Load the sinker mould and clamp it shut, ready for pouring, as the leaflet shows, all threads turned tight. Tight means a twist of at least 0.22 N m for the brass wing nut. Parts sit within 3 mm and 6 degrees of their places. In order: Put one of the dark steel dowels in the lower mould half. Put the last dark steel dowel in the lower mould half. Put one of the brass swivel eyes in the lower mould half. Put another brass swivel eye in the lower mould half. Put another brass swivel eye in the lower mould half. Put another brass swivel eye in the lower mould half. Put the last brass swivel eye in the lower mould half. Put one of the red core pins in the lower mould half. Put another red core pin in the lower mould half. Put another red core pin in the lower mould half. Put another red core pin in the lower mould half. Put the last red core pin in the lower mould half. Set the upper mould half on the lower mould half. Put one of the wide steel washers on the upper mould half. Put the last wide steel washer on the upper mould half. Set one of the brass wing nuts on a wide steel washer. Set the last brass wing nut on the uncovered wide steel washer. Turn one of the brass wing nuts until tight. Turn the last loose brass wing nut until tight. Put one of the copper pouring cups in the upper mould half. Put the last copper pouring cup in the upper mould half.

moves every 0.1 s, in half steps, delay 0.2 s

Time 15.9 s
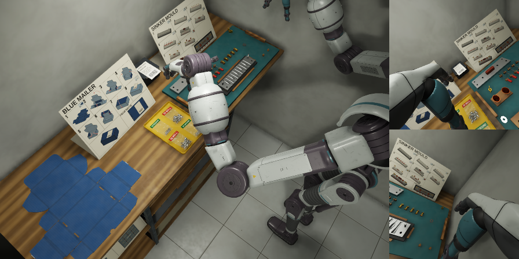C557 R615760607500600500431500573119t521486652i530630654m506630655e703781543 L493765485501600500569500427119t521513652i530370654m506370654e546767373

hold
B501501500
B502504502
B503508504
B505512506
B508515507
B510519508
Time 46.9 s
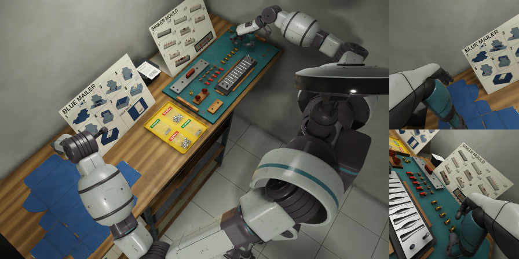C557 R575810599499600505403498523025t524526634i525587635m509555593e684752517 L397765391500600500586500448119t521513652i530370654m506370654e479767297

R483540523496546502500t500501499i500498500m500499500
R489542513498530502500t500506498m500500501
R496538506500514500500t500503499i500498500m500500501
R500526502i500499500
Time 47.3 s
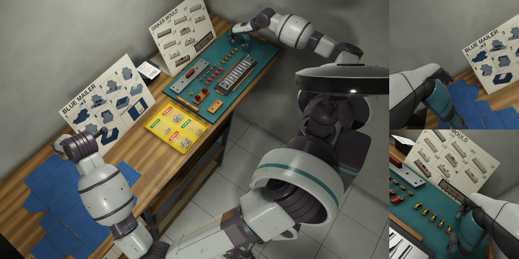C557 R571816604500600500417500556021t524528634i525584635m509554592e680755518 L397765391501600500586499448119t521513652i530370654m506370654e479767297

R500514500
Rt501503499i501497499m500500498
Rt500501500i500501500m500500501
Rt500501500m500500501
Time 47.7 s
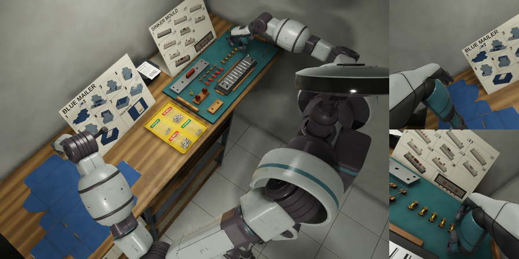C557 R570822605500600500421500561017t524531633i526583635m509554593e678758517 L397765391500600500586500448119t521513652i530370654m506370654e479767297

hold
hold
R500502498500500502500
R500506496502502504500
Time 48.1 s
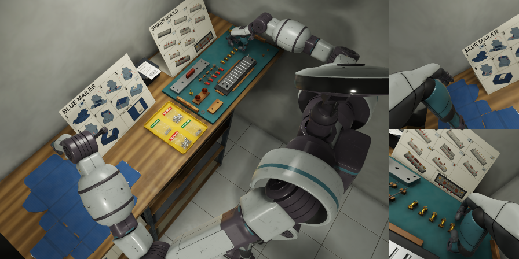C557 R570822605500600500421500561016t524533633i526584635m509554593e678758517 L397765391501600500586500448119t521513652i530370654m506370654e479767297

R500512496
R500516498
R500512500
hold
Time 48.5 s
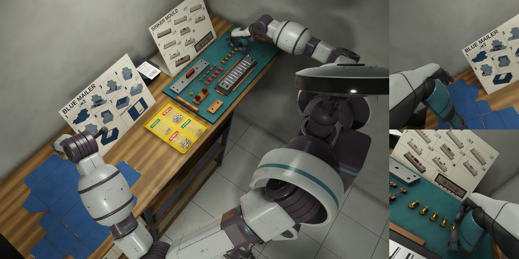C557 R570824605498600501421498561016t524533633i526584635m509554593e679759516 L397765391501600500586500448119t521513652i530370654m506370654e479767297

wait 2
Rt500501500i500499500
Rt500505500i500495500
hold
Ri501495500
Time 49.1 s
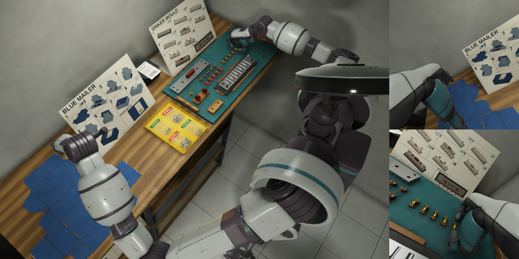C557 R570825605498600501421498561015t524534633i526583635m509554593e678760516 L397765391501600500586500448119t521513652i530370654m506370654e479767297

Rt500498500i500499500
Rt500500499i500498499m500500498
Rt500501498i500497498m500499496
Rt501503499i501496499
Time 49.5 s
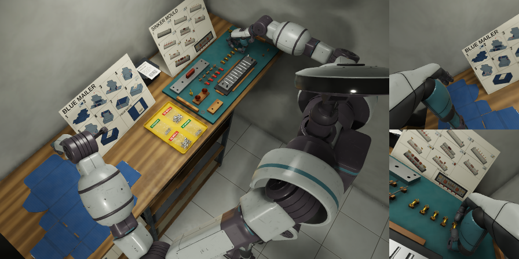C557 R570825605498600501421498561011t524535633i526580635m509554593e678760516 L397765391501600500586500448119t521513652i530370654m506370654e479767297

Rm500500496
Rt500503499m500500496
Rm500500496
R500498500m500500496
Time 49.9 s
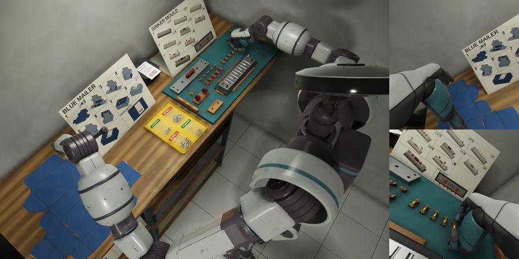C557 R570825605498600501421498561011t524535633i526579635m509554588e678760516 L397765391501600500586500448119t521513652i530370654m506370654e479767297

R500490500
R500480500m500501497
R500466498
R502456492
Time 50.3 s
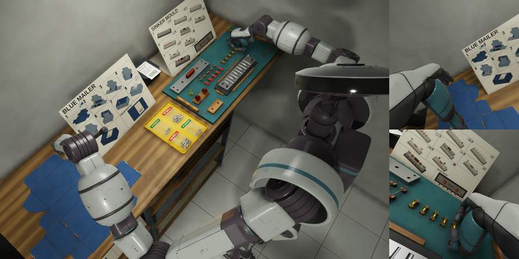C557 R570823605498600501421498561011t524535633i526579636m509554583e678760516 L397765391501600500586499448119t521513652i530370654m506370654e479767297

R507448476
R514450459
R523462439
R530476424
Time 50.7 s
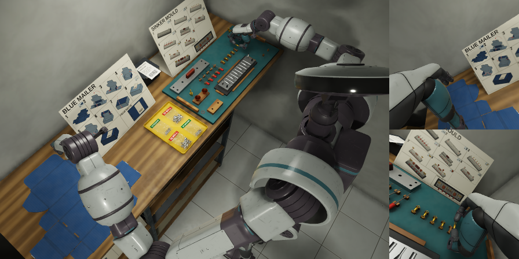C557 R571814601498600501421498561011t524535633i526579636m509555582e682755517 L397765392501600500586500448119t521513652i530370654m506370654e479767297

R533492416
R530502420
R524518433
R517530451
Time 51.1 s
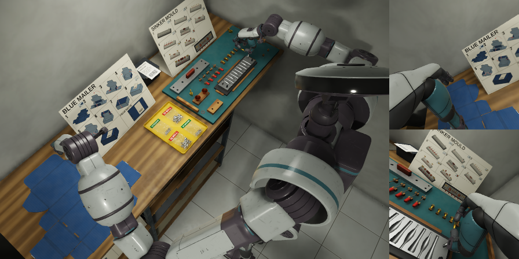C557 R577809585498600502421497561011t524535633i526579636m509555582e694754509 L397765391501600500586500448119t521513652i530370654m506370654e479768297

R509536472
R505534488
R502522498
R500512500498500500500
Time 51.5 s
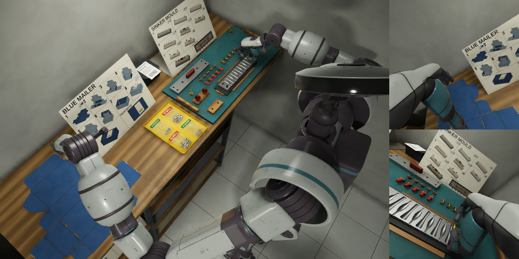C557 R581815576498600501421498561011t524535633i526579636m509555582e700759501 L397765391501600500586500448119t521513652i530370654m506370654e479767297

hold
hold
hold
hold
hold
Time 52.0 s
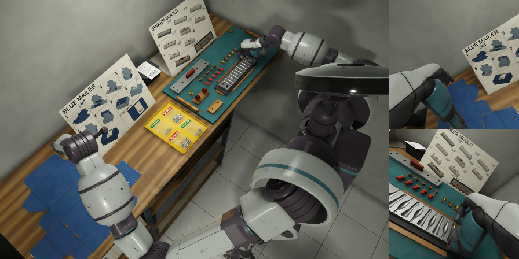C557 R581818576498600500421499561011t524535633i526579636m509555582e700760500 L397765391501600500586500448119t521513652i530370654m506370654e479767297

R500502500500500498500
hold
R500504500500500498500
R502508500
R502510500
R500510500
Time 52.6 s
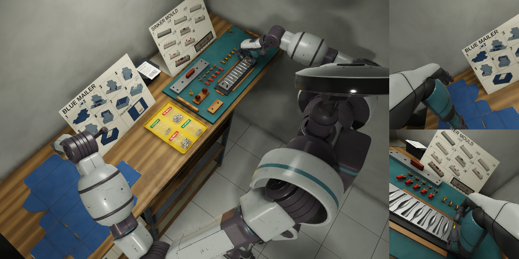C557 R581818576500600500421499561011t524535633i526579636m509555582e699760501 L397765391501600500586500448119t521513652i530370654m506370654e479767297

R500508500
hold
hold
R500502500502500500500t500502499i500498499
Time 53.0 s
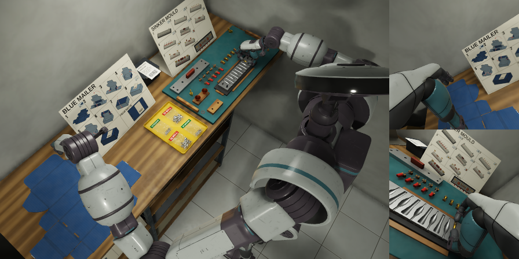C557 R581820576500600500421500561011t524535633i526579635m509555582e699761501 L397765391501600500586500448119t521513652i530370654m506370654e479767297

R500502500502500502500t500501500i500499500
Rt500499500i500501500
hold
Rt500498500i500502500
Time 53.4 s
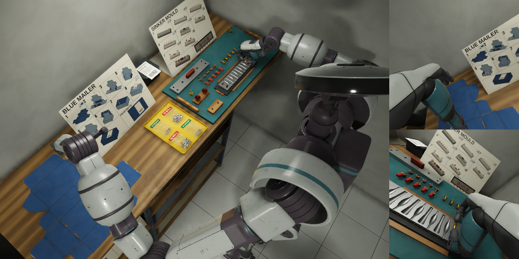C557 R581820576499600501421498561011t524535633i526579635m509555582e699761500 L397765391501600500586499448119t521513652i530370654m506370654e479767297

Rt500498500i500502500
R500494500t500498500i499504501
R500484502498500498500
R496468508i499503500m500500503
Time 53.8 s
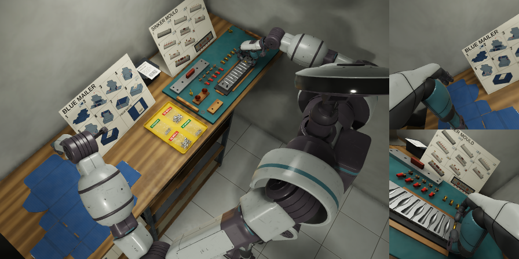C557 R581820576499600501421498561014t524533633i527580635m509555581e699761500 L397765391501600500586500448119t521513652i530370654m506370654e479767297

R487460515t500501500i500501500m500500507
R474464535m500500508
R461472556m500500507
R452488572
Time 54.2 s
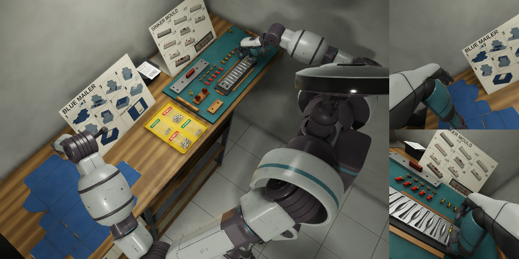C557 R580814578499600501421499561017t524532633i525584635m509554585e699759503 L397765391500600500586500448119t521513652i530370654m506370654e479767297

R448504575m500500502e441464563
R454524566m500500501e445476549
R465536550502498502500m500500501
R481544527
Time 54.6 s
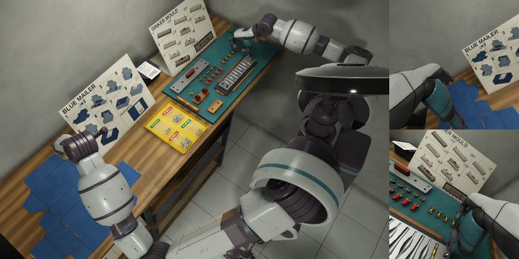C557 R570812591500600500421500561016t524533633i526584636m509554592e688752515 L397765391501600500586499448119t521513652i530370654m506370654e479767297

R491540510
R498526500
R500514498
hold
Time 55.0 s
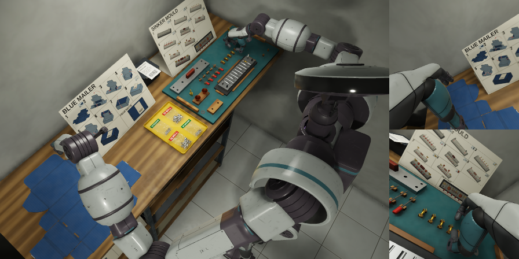C557 R565820598500600500420500561016t524533633i526584636m509554593e680754518 L397765392501600500586499448119t521513652i530370654m506370654e479767297

hold
hold
hold
hold
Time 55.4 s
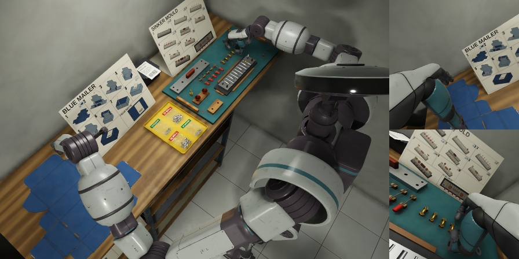C557 R565821598499600500421499561016t524533633i526584636m509554593e680756518 L397765391501600500586500448119t521513652i530370654m506370654e479767297

R498504502
R498508502
R498514500500502500500
R500518500
R500514500
R500506498
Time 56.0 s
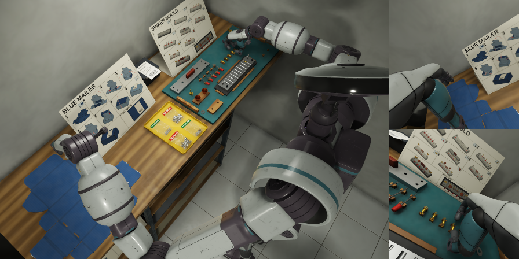C557 R565823598499600500421499561016t524533633i526584636m509554593e679757518 L397765391501600500586500448119t521513652i530370654m506370654e479767297

hold
hold
Rt500501500i500498500
Rt500504500i500494500
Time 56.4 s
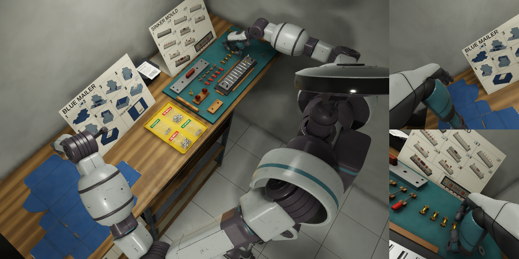C557 R565825598499600501421499561016t524533633i526584636m509554593e679758517 L397765391501600500586500448119t521513652i530370654m506370654e479767297

hold
Rt500503500i501494500
Rt500499499i500498499
Rt501501499i501497498m500500498
Rt501502498m500499496
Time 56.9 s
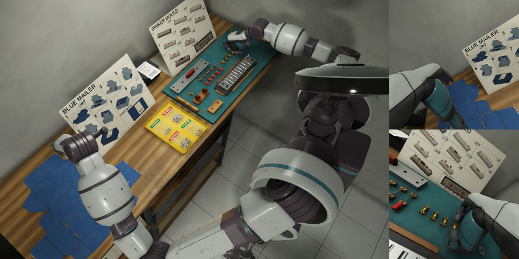C557 R565825598499600501421499561011t524535634i526579636m509554593e679758517 L397765391501600500586500448119t521513652i530370654m506370654e479767297

Rt501504499i501497499
Rt500504499i500496499m500500496
Rm500500496
Rm500500496
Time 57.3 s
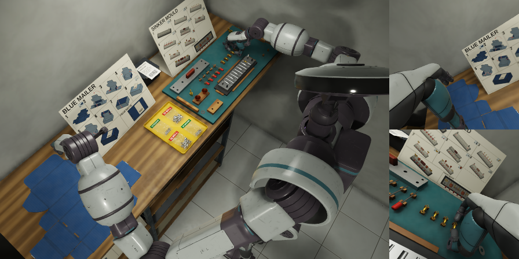C557 R565825598499600501421499561011t524535633i526579635m509554589e679758517 L397765391501600500586500448119t521513652i530370654m506370654e479768297

Rm500500496
R500492502
R500480500m500501497
R503468490
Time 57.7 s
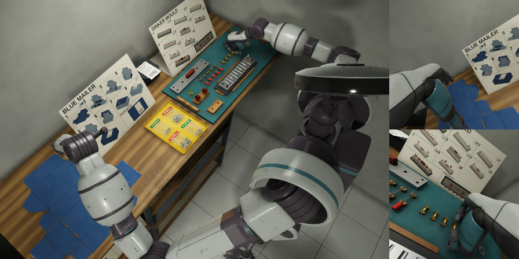C557 R565825598499600501421499561011t524535633i526579636m509554584e679758517 L397765391501600500586500448119t521513652i530370654m506370654e479767297

R507464476
R517466453
R522476429
R527486411
